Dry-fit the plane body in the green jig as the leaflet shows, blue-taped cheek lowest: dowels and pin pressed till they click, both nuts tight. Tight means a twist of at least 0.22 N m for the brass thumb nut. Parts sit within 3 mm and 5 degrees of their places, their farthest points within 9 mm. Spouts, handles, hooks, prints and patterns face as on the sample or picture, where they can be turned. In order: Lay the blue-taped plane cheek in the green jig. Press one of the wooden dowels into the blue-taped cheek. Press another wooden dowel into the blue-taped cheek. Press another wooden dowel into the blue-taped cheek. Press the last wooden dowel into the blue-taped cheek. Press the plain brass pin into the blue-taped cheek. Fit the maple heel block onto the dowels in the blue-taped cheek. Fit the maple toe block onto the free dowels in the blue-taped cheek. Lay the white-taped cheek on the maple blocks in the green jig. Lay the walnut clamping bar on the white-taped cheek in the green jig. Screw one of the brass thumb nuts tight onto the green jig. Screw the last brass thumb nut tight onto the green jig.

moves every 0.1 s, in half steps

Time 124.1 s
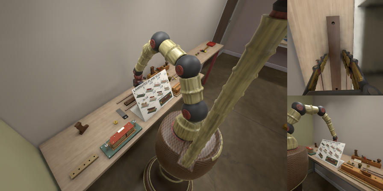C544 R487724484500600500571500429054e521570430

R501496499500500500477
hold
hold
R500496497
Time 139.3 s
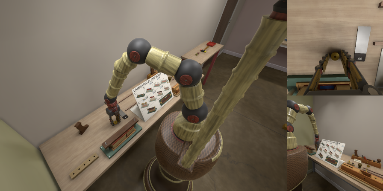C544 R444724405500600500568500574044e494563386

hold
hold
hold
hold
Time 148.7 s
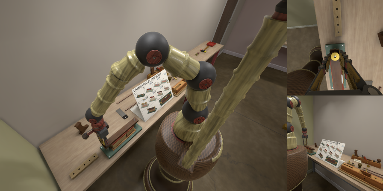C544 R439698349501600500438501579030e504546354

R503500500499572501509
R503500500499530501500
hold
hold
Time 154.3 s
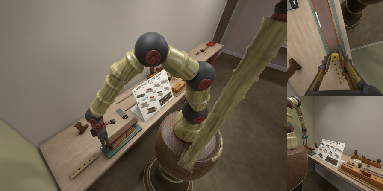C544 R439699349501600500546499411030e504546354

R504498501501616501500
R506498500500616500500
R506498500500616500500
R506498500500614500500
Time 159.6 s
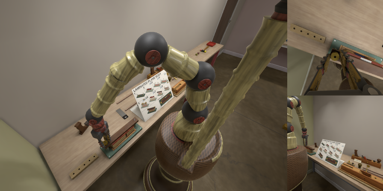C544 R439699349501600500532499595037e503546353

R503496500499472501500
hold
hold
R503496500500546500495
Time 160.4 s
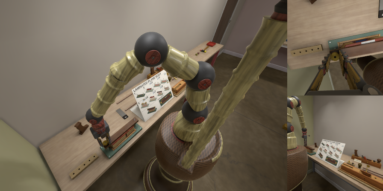C544 R439699349501600500585499552030e503546353

R504496501500616500500
R504498501500616500500
R504498501500616500500
R504498501500616500500
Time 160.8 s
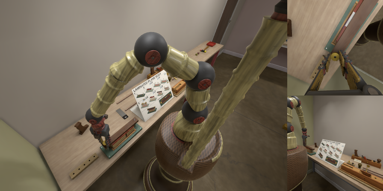C544 R439699349501600500596499473030e503546354

R504498501501616501500
R504498501501616501500
R504498501500616500500
R504498501501616501500
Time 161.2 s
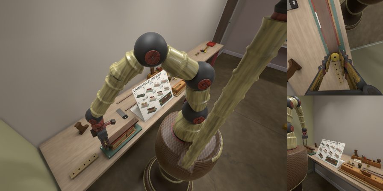C544 R439699349501600500555499416030e503547354

R504498501501616501500
R504498501501616501500
R504498501501616501500
R504498501501616501500
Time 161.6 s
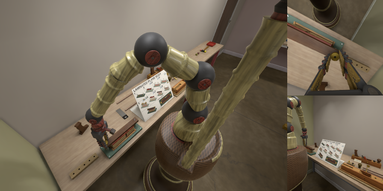C544 R439699349501600500466500406030e503547354

R504498501500616500500
R504498501500614500500
R504498501500614500500
R504498501500616500500
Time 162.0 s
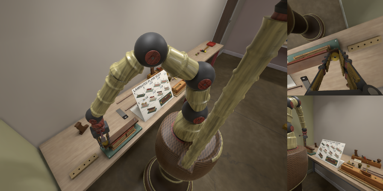C544 R439699349501600500408501460030e503547354

R504498501500616500500
R503498500500616500500
R503498500501616501500
R503498500501616501500
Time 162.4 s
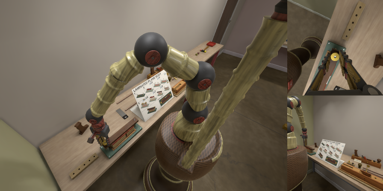C544 R439699349501600500405501530030e503547354

R503498500500616500500
R503498500500616500500
R503498500501608501510
R503498500501570501509
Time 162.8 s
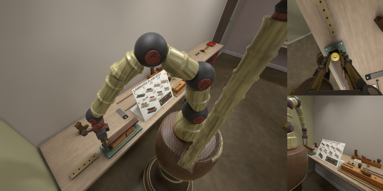C544 R439699349501600500462500593030e503547354

R503498500500528500500
hold
hold
hold
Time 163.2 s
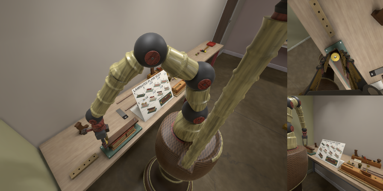C544 R439699349502600500467501594039e503547354

hold
hold
R503496500501456501500
R504496501500410500500
R504496501500386500500
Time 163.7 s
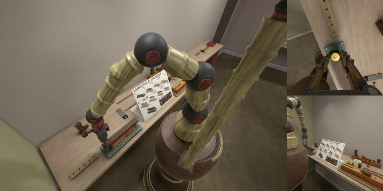C544 R439699349501600500441500581039e503547353

R503496503500384500500
R503496500500384500500
R503496500500384500500
R503496500500384500500
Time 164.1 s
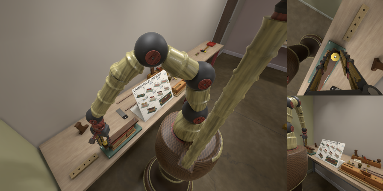C544 R439699349501600500401501511039e503547353

R504496501500384500500
R504496501500384500500
R503498500500384500500
R501498501500386500500
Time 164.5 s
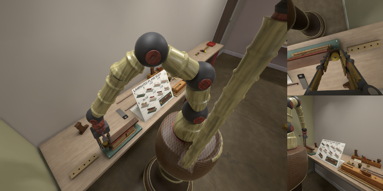C544 R439699349501600500424501435039e503546354

R501496501501386499500
R503496500501384499500
R503496500500384500500
R504498501500384500500
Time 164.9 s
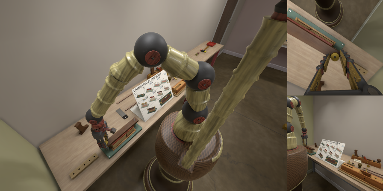C544 R439699348501600500485501401039e503547353

R503496503500384500500
R504496501500384500500
R503496500500384500500
R503498500500384500500
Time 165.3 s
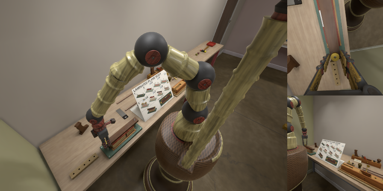C544 R439699349501600500570499429039e503546354

R503498500500386500500
R503496500500386500500
R503496500500384500500
R503496500500384500500
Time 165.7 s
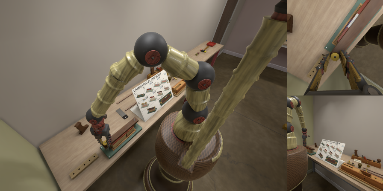C544 R439699349501600500600499502039e503547354

R504496501500384500500
R504496501501384501500
R503496500501384501487
R503496500500384500500
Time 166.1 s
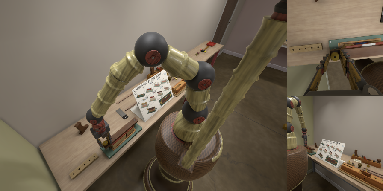C544 R439699349501600500566499575039e503546353

R501496501500392500500
R503498503500430500500
hold
R504496501500496500500
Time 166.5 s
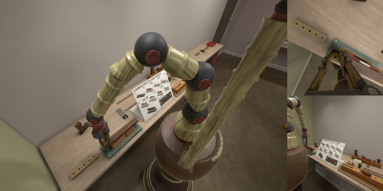C544 R439699349501600500521500598031e503546354

hold
hold
R504496501500546500500
R504496501500592500500
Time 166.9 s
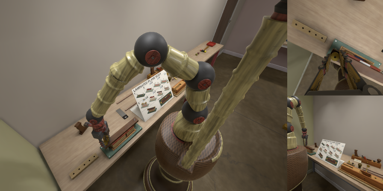C544 R439699349501600500531500595030e503546354

R504496501500614500500
R504498501500616500500
R504498501500616500500
R504498501499616501500
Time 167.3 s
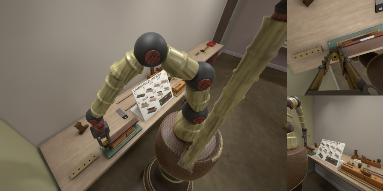C544 R439699349501600500586499552030e503547353

R504498501499616501500
R503498500500616500500
R503498500500614500500
R503498500500614500500
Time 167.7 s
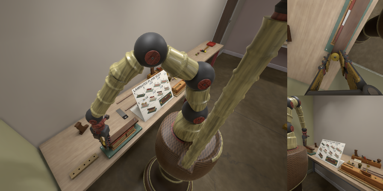C544 R439699349501600500593499464030e503547353

R504498501500616500500
R504498501501616501500
R504498501501616501500
R504498501501616501500
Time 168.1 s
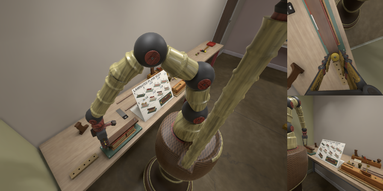C544 R439699349502600500537500407030e503547354

R504498501501616501500
R504498501501616501500
R504498501501616501500
R504498501500616500500
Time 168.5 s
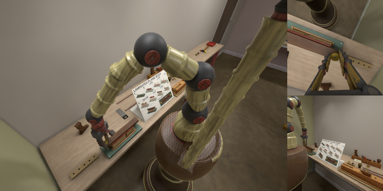C544 R439699349501600500466500406030e503547354

R504498501500614500500
R504498501500614500500
R504498501500616500500
R504498501501616501500
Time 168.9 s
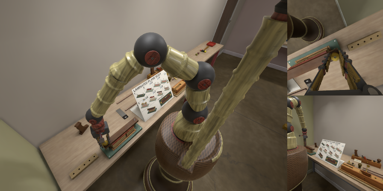C544 R439699349501600500405501469030e503547354

R504498501501616501500
R504498501500616500500
R504498501500616500500
R504498501500616500500
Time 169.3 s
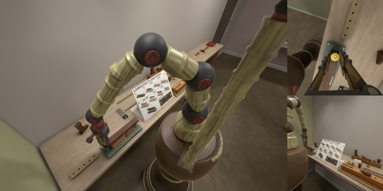C544 R439699349501600500413501549030e503547354

R504498501501616501500
R504498501501608501510
R504498501501570501509
hold
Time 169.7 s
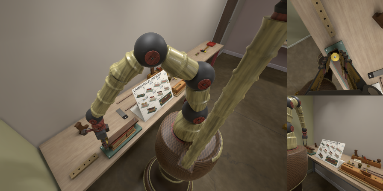C544 R439699349501600500465501594030e503547354

hold
hold
hold
R501496501500500500500
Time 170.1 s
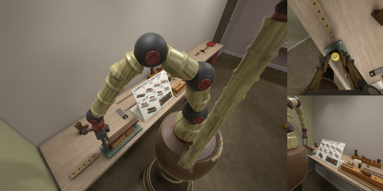C544 R439700349501600500467500594039e503547354

hold
hold
hold
R503496500499456501500
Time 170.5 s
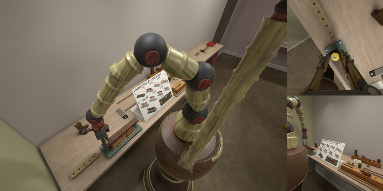C544 R439700349501600500467500594039e503547354

R503496500499412501500
R503496500500390500500
R503496500500390500500
R503496500500388500500
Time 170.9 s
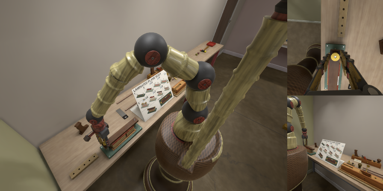C544 R439700349501600500420501560039e503547354

R504496501500388500500
R504496501500390500500
R503496500500390500500
R501498501500390500500
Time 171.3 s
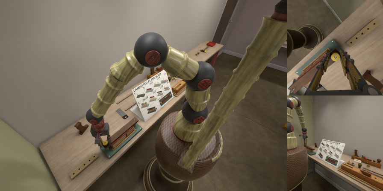C544 R439699349501600500403501477039e503547354

R501498501500388500500
R503496503500388500500
R503496500500390500500
R503496500500390500500
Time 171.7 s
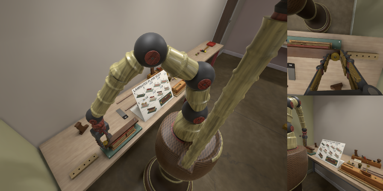C544 R439699349501600500448501415039e503547354

R503496500500388500482
R503496500500388500500
R504496501500396500500
R504498501500434500500
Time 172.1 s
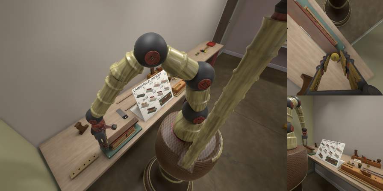C544 R439699348501600500514500401039e503547353

R501496501500474500500
hold
R503496500
hold
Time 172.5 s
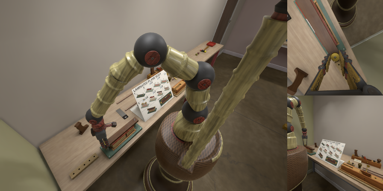C544 R439699349502600500534500406030e503547354

hold
R503496500501540501500
R503498500501578501500
R503498500501598501500
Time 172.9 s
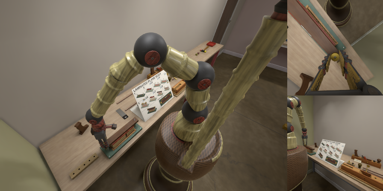C544 R439699349502600500508500400030e503547353

R503498500501600501500
R503498500501602501500
R503498500501602501500
R503498500501600501500
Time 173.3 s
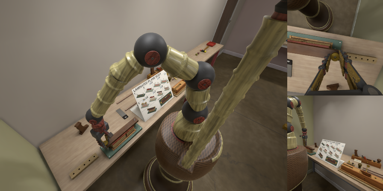C544 R439700349502600500441501419030e503547354

R503498500501600501500
R504498501501600501500
R504498501500600500500
R504498501500600500500
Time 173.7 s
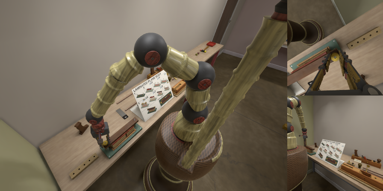C544 R439700348501600500403501477030e503547354

R504498501500600500500
R504498501500602500500
R504498501500594500500
R504498501500562500500
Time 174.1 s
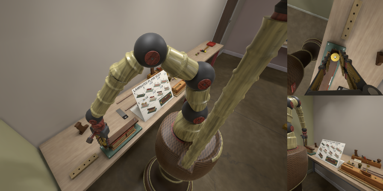C544 R439700348501600500407501537030e503547354

R504498501500528500500
hold
hold
R504498501500504500512
hold
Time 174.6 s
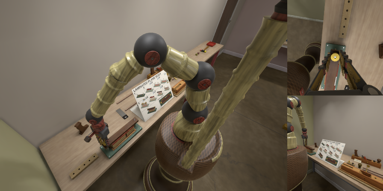C544 R439700348501600500415501553030e503547354

hold
hold
hold
hold
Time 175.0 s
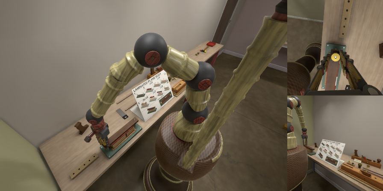C544 R439700348501600500416501554040e503547354

hold
R501496504
hold
hold
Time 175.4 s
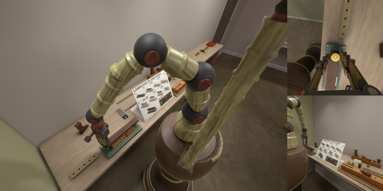C544 R439700348501600499416501555041e503547354

R503488503
R504476504
R506456514
R511442528501498501503
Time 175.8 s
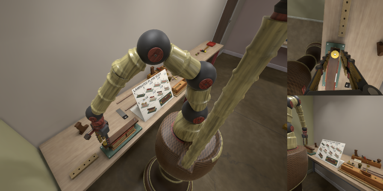C544 R439694350501600500416501555042e506545354

R519434555501494501500
R528436579500488500500
R531438596501482499500
R533440600501476499500
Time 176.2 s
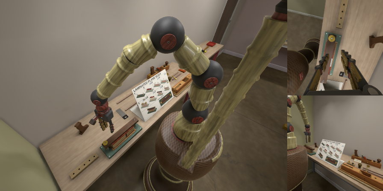C544 R444682366500600500411500546045e516537361

R534442602501468499500
R534444602501460499500
R536444603501452499500
R536446603501448499500
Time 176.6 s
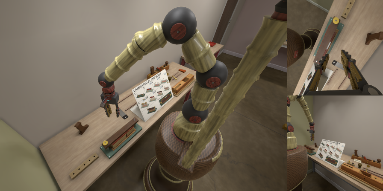C544 R451671387500600499402501519045e526532367

R536446603501444499500
R536446603504442499500
R534446605504440499500
R534446605503440497500
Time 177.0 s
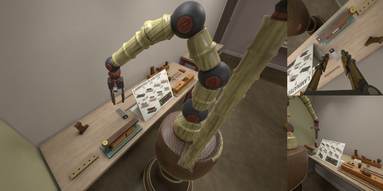C544 R457660408500600500402500478045e534529371

R534446605501440499500
R536448603501440499500
R536446603501442499500
R536446603503442497500
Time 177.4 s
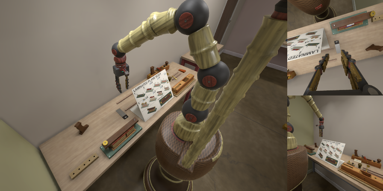C544 R463650428500600499419500441045e538528376

R534444605504440499500
R534448602501442499500
R531452593501448499500
R527458581501454499500
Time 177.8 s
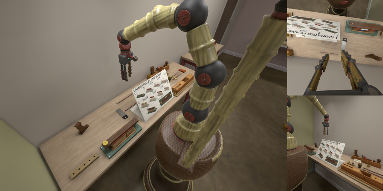C544 R469640448500600499448499415045e539527382

R520470557501466499500
R513480535501478499500
R507490516
hold
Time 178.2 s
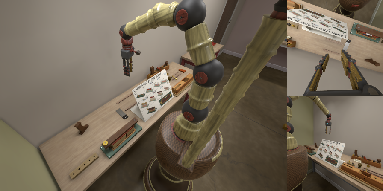C544 R471637455501600499460500408045e539528385

hold
hold
hold
hold
R501498496
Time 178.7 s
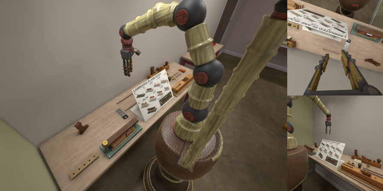C544 R471637455501600500460500408045e539528385

hold
hold
hold
B500498500
B498491500
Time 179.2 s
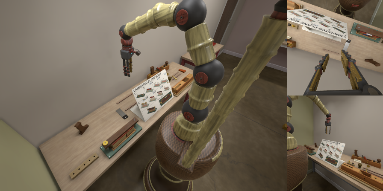C544 R471637455501600500460500408045e539528385

B496481500
B493471500
B492462500
B490454500
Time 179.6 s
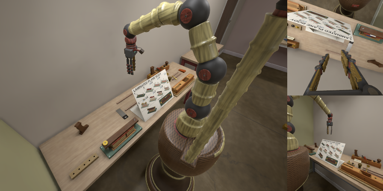C544 R479637463501600500460500408045e547528393

B489448501
B488445501
B488444501
B488444500
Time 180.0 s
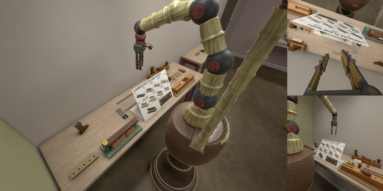C544 R492637477501600500460500408045e562528409

R501496499 B488446500
B489451500
B490457500
B492465500
